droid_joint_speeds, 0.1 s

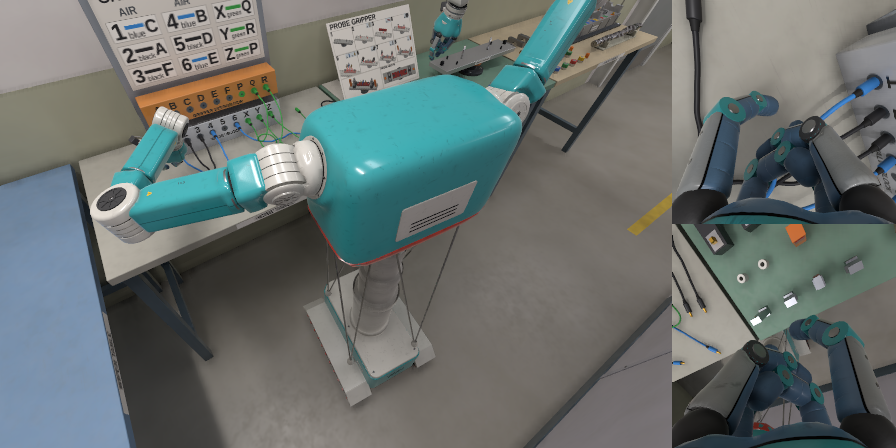R joints -17 134 21 108 -50 65 3, 403 -398 1116, 18 7 -98, -92 -34 -20, 0, tips 0 18 95, 15 0 123, 0 -16 67, -15 0 123. L joints 25 76 -24 109 -128 77 62, 486 497 927, 45 24 -86, 76 41 51, 0, tips 0 -18 95, 15 0 123, 0 16 67, -15 0 123. Torso joints 447. Base. Camera -427 401 1597, 55 -29 -78, -45 -89 1

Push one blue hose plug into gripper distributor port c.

[-0.01, 0.00, 0.00, 0.00, 0.00, 0.00, 0.00, 1.00, 0.000, 0.000, 0.000, 0.000, 0.000, 0.000, 0.000, 0.000, 0.000, 0.000, 0.000, 0.000, -0.43, 0.23, 0.23, 0.48, -0.09, 0.54, 1.22, 1.00, 0.000, 0.000, 0.000, 0.000, 0.000, 0.000, 0.000, 0.000, 0.000, 0.000, 0.000, 0.000, 0.000, 0.000, 0.000, 0.00]
